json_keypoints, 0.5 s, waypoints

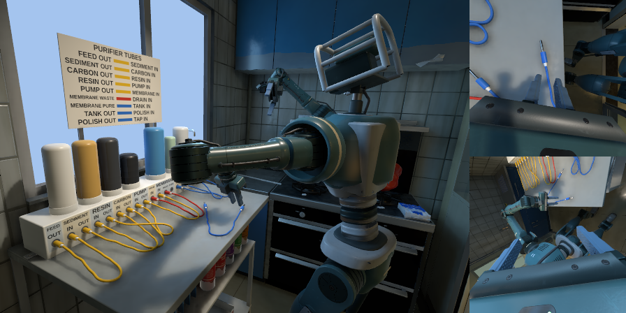R 451 -70 437, -32 65 -69, 35 -60 -72, 110. L 338 208 62, 6 -42 -90, -99 -17 2, 26. Base. Camera -293 778 431, 74 -64 -22, -65 -76 4
{"right": {"points": [489.5, -147.7, 520.2, 428.3, -31.1, 484.3, 473.7, -108.7, 390.4]}, "left": {"points": [331.6, 259.0, 170.6, 315.6, 204.2, 62.6, 361.0, 212.0, 61.7]}, "base": [0.0, 0.0, 0.000]}

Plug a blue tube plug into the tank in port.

{"right": {"points": [489.5, -147.7, 520.2, 428.3, -31.1, 484.3, 473.7, -108.6, 390.4]}, "left": {"points": [331.2, 229.3, 167.4, 330.6, 166.9, 62.3, 373.0, 184.8, 61.6]}, "base": [0.1, 0.0, 0.000]}
